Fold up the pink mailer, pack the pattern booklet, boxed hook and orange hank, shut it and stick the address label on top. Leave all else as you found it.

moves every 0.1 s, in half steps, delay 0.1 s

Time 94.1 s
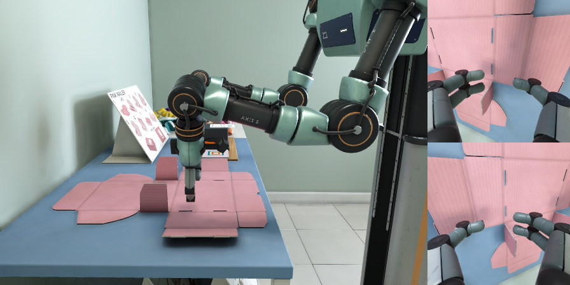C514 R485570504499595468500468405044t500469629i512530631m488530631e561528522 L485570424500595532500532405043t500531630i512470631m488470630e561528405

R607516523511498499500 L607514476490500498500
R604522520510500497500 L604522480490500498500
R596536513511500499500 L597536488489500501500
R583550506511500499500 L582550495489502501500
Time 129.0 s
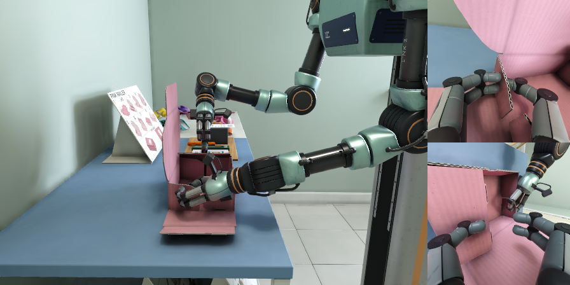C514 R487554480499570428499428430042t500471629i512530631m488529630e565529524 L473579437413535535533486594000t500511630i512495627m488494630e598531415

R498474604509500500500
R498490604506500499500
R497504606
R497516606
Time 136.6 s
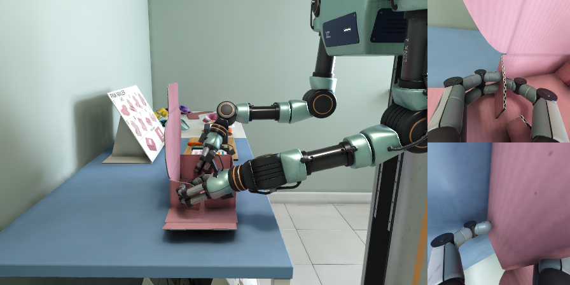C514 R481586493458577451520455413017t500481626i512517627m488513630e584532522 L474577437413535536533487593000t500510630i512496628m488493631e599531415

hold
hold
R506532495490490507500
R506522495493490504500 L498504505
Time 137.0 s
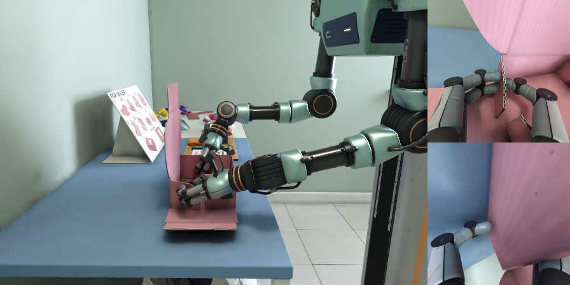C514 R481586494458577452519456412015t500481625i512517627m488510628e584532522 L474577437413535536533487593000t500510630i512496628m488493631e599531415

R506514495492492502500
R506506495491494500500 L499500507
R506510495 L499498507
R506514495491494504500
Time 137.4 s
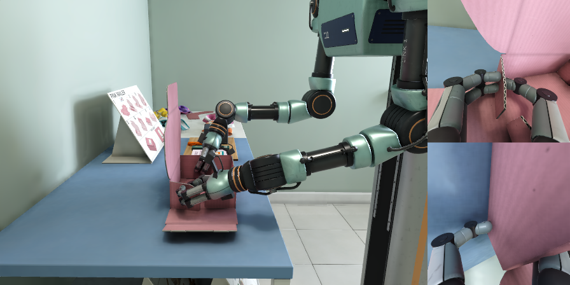C514 R482586494461579453519456412014t500482626i512515627m488509628e583532521 L474578437414535536533487593000t500510630i512496628m488493631e600531415

R506520495491494509500
R506526495491494509500
R506530495490494507500
R506536495491492509500
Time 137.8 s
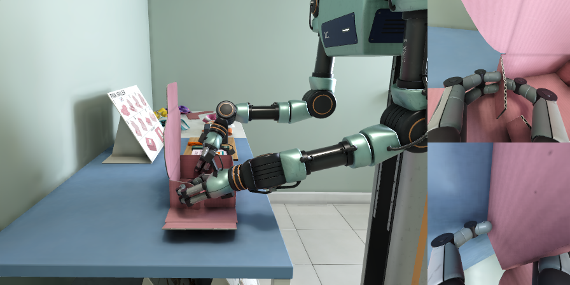C514 R482586494459577451520456413014t500481626i512515627m488509628e584532522 L474577438413535536533487593000t500510630i512496628m488493631e599531415

R506540495489492510500
R507544496490492512500
hold
hold
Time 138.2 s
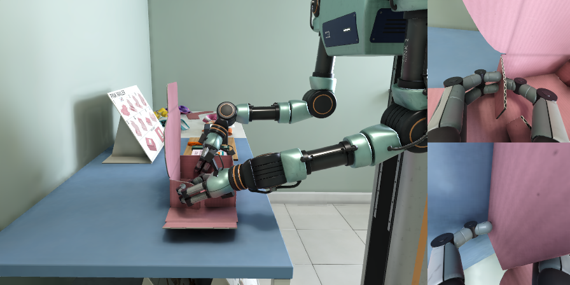C514 R481587494457576451520455413014t500482625i512517627m488509628e584532522 L474577437413535536533487593000t500510630i512496628m488493631e599531415

R508546494
R508548494t500508499i500494499m500497498
R508548494t500507500i500495500
R508548494t500504501i500497500m500499499
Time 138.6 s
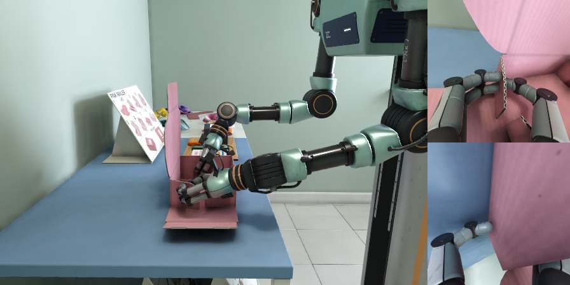C514 R481587494457576452520456413014t500482624i512517627m488509628e584532522 L474577437413535536533487593000t500510630i512496628m488493631e599531415

Rt500503502i500498501m500501500
Rt500501503i500499501m500502501
R509546496t500500503i500499501
R510540497491490504500t500500501i500498499m500499500 Lt500482487i500515490m500517488
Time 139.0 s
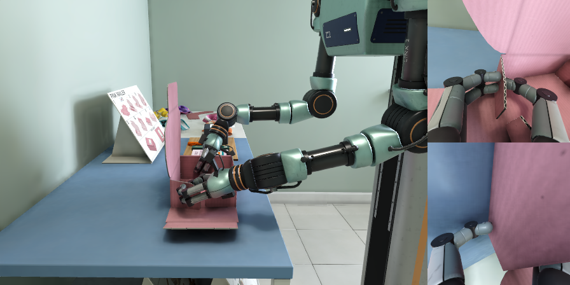C514 R481587494457576451520455413017t500482624i512521629m488511628e584532522 L474577437413535536533487593000t500510630i512496628m488493631e599531415

R509532500494490501500t500500499i500498499m500500499
R508524503495490498500t500499499i500499499m500501500
R508514507495494498500t500498500i500500499m500503500
R507506510496496497500t500497500i500502499m500505500 L498498505
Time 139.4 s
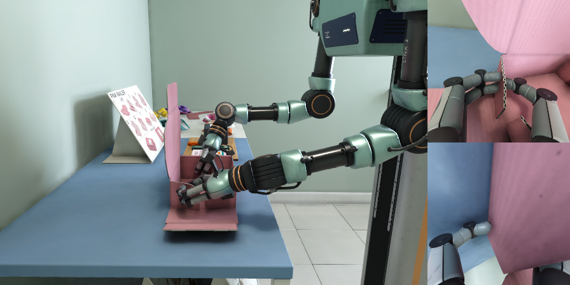C514 R482588493462578450520455413020t500480624i512523629m488511628e582532523 L474578437413535536533487593000t500510630i512496628m488493631e599531415

R506498508498496496500t500493503i500505501m500512501
R504492507498498496500t500492505i500506502m500512502
R504486507500498496500t500491506i500506503 Lt500486491i500511493m500513492
R504488504i500503501 Lt500495497i500504497m500505497
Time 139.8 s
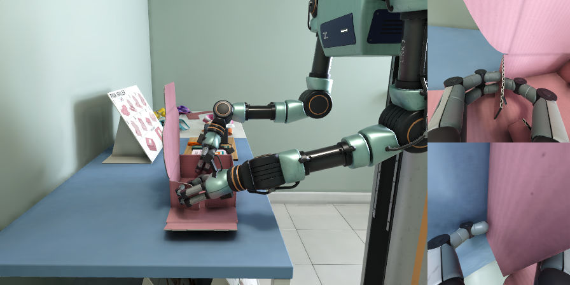C514 R482587495466580450518454413035t500473628i512528630m488522629e582532524 L474578438414535536534487593000t500510630i512496629m488494631e599531415

R503494501499500498500t500500501i500500501m500502501 Lt500501500i500499500m500499500
Rt500503500i500497500 Lt500502500i500498500m500498500
Rt500504499i500496500 Lt500504500i500496500m500496500
Lt500504500i500495500m500496500
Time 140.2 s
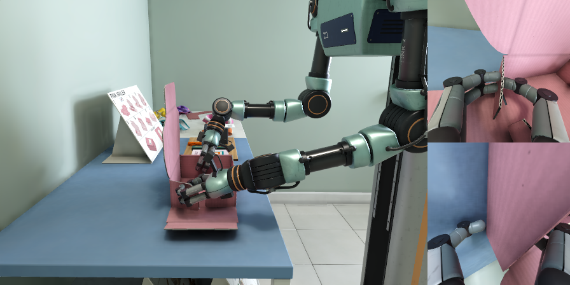C514 R483585496467580450518453413038t500472630i512528631m488525631e581532524 L474577438414535536534486593002t500512630i512494629m488492632e600531415

Lt500512500i500487501m500487499
Lt500509500i500487501
Lt500505499i500490501
Li500495501m500497500
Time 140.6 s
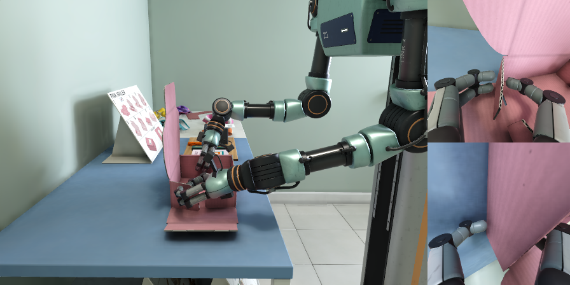C514 R483585496467580450518453413035t500473629i512526631m488525631e581532524 L474577438414535536534486593024t500522630i512482630m488481631e599531415

hold
hold
R502498499t500499500m500501500 L502496499t500503500i500496500m500497500
R504488498499498498500 L506484495
R505476497 L511466490m500497500
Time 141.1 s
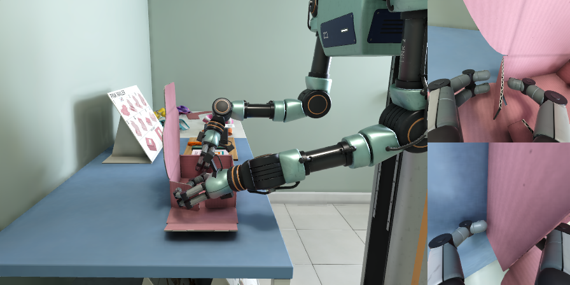C514 R483585495467580450518453413036t500473629i512526631m488526631e581532524 L474577438414535536534486593028t500524629i512478630m488478631e600531415

R504470498496498497500 L513450487t500507501i500493500m500493500
R506470499496498496500t500499500i500502500m500502500 L513438485498502501500
R504466500496500496500 L511442481491512500500
R506464499496500496500t500499500 L513452476482524500500
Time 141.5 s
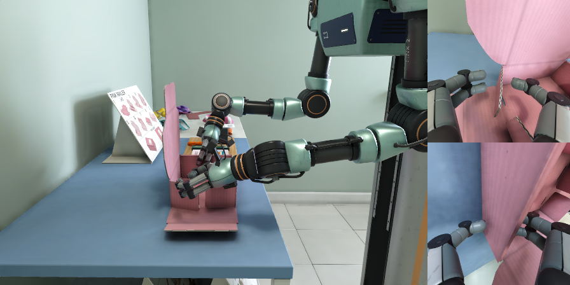C514 R484580495470580448518451415038t500472629i512527631m488527631e581532525 L476567435414535537535487593041t500530630i512471630m488471631e604530413

R508458498496498493500 L514470469469538500500
R511456499496498491500t500501500i500499500m500499500 L516482465460548500500
R512458496494502487500 L515490463457554499500
R515464495493508481500 L514490466457556499500
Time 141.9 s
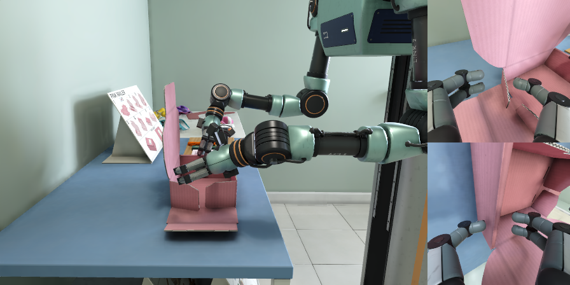C514 R485571495474580445515447416039t500472629i512527631m488527631e579532527 L479562429427546550559507580044t500531630i512470630m488470631e600530395

R519472488491516473500 L514490466457556499500
R522482485489524468500 L515490468457554499500
R522488482488528466500 L516490465455554500500
R524488481487530464500 L515490468455554500500
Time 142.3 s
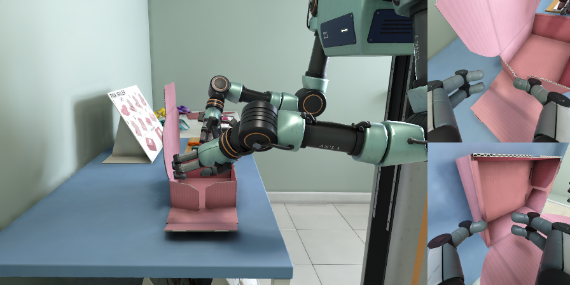C514 R489566492482580443494441420037t500473629i512527631m488527631e578532525 L482560423448563558584527546044t500531630i512470630m488470631e590529381

R524488481487530464500 L515492468458554501500
R523490484489530463500 L514494471461556502500
R523490484489530463500 L509498473466558508500
R522490482487530464500 L505502479473560513500
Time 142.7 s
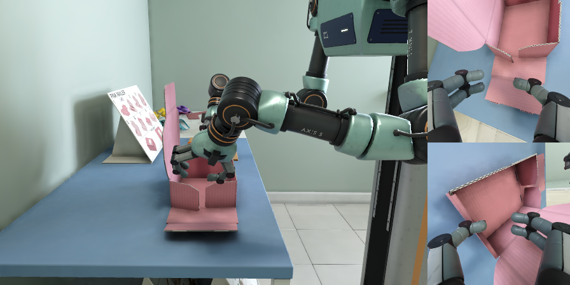C514 R493565489489579439466440428037t500473629i512527631m488527631e578532524 L485560416467578553593535507044t500531630i512470630m488470631e583527378

R525490483486530462500 L504506480478564518500
R525490483489528463500 L504508480482564518500
R525488483489528463500 L502508481482564518500
R522490482487530464500t500499500 L502510481483564520500
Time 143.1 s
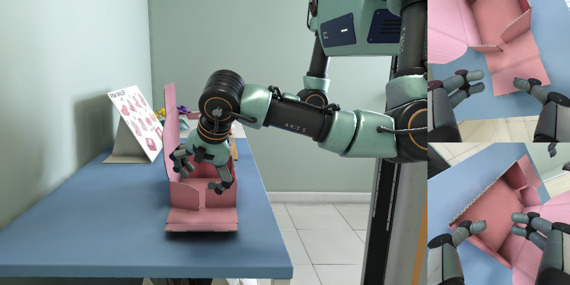C514 R498563485496575434437447443037t500473629i512527631m488527631e579532523 L486561412481584551582542461044t500531630i512470630m488470631e576526377

R522496482489530463500t500502499i500498499m500498499 L501510484485564519500
R522504482489530465500t500501500i500498500m500498500 L501508484485566519500
R522510480491532464500t500503499i500497499m500497499 L501508484483566520500
R520514481492532466500t500506498i500495498m500495498 L503510483483564520500
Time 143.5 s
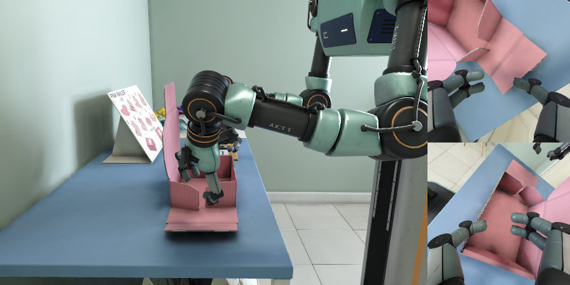C514 R503562481500570428413465466035t500474629i512525630m488525630e582532521 L486564408494588547544544422044t500531630i512470630m488470631e568525379

R520518481494532465500t500500501i500500501m500500501 L503516483483560520500
R520520481493532463500i500502501m500502501 L502526481484554517500
R520518481492532466500 L503552483487536509500
R518516482493530468500m500501500 L502572486488518504500
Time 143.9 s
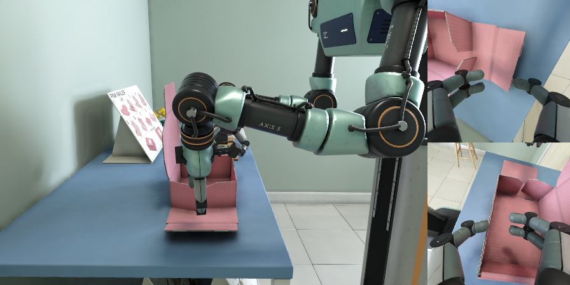C514 R506566476500566425401488489033t500475630i512524630m488525630e586532519 L487569404500593538504538408044t500531630i512470630m488470631e565526382

R513510489497520479500 L502554490492506502500
L503520496
R503500501
hold
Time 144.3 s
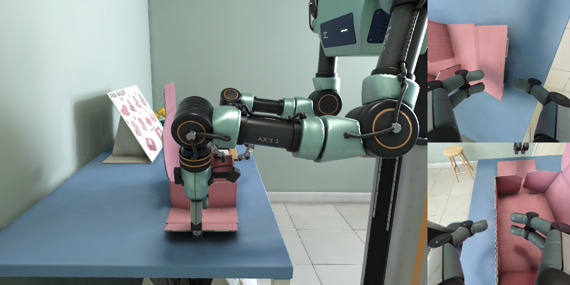C514 R508568474499564423400500501034t500474630i512525630m488525631e588532518 L487578402501594534499534406044t500531630i512470630m488470631e566527384

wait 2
R503498501
R505496502 L505496502
hold
R505496502
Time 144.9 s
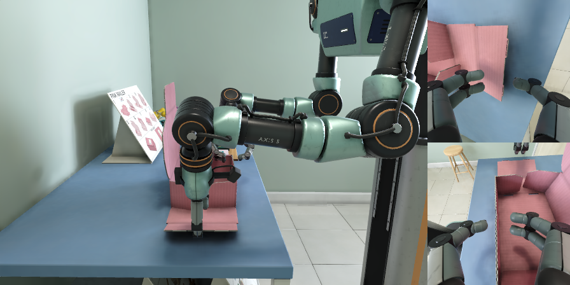C514 R508568474499564423400500501034t500474630i512525630m488525631e588532518 L487578402501594534499534406044t500531630i512470630m488470631e566527384

hold
hold
R501514506t500501500 L491504518494500514500
R501528511t500504500i500496500m500496500 L483510537486498527500
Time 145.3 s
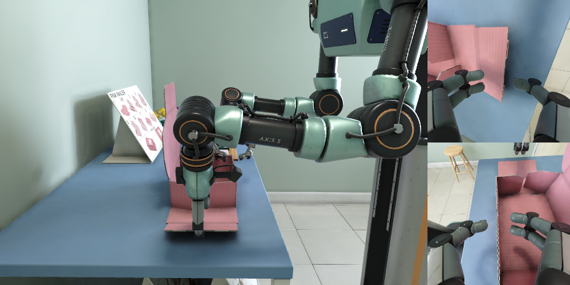C514 R509568475499564423400500501034t500474630i512525630m488525631e589532518 L487578402500594533499533406044t500531630i512470630m488470631e567527385

R504530513t500505498i500497499m500497499 L479512553484498530500
R504528512t500502500i500497500m500497500 L478510555484496530500
R503526505t500503498i500496499m500496499 L477512558485496528500
R501522502t500509496i500492497m500492497 L479514557485496523500
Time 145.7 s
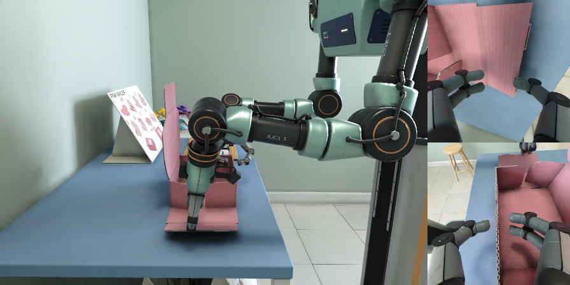C514 R509574477499564423400500500027t500478629i512522630m488522630e589532521 L482580412480595523495522403044t500531630i512470630m488470631e574531400

R502512499t500500499i500499500m500498500 L487508538
Rt500497502i500502501m500502501 L495500513496500506500
Rm500504502 L500498500
Rt500502502i500497501m500497501
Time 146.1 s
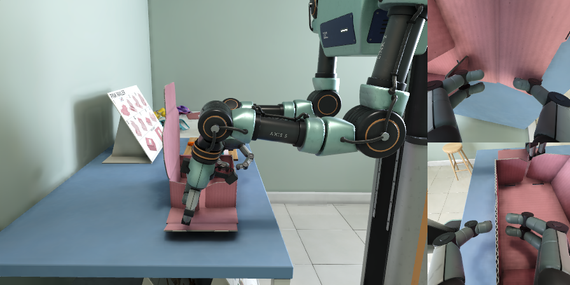C514 R509577477499564423400500501022t500480628i512519629m488519629e589532521 L479582418472594517495516401044t500531630i512470630m488470631e575531407

Rt500505501
Rt500506500i500496500m500495500
Rt500504500i500495500m500495500
Rt500503500i500495500m500495500
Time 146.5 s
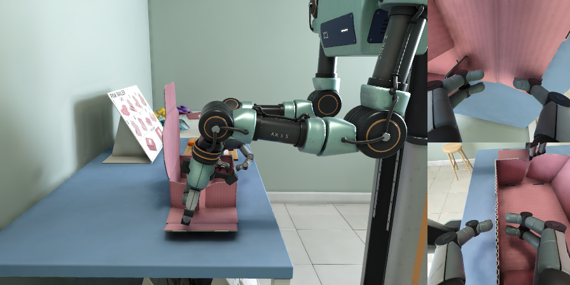C514 R509577477499564423400500501015t500484630i512517630m488516630e589532521 L479582418471594517494516402044t500531630i512470630m488470631e575532407

Rt500503500i500495500m500495500
Rt500503500i500495500m500495500
Rt500504499i500495500m500495500
Rt500504499i500495500m500495500
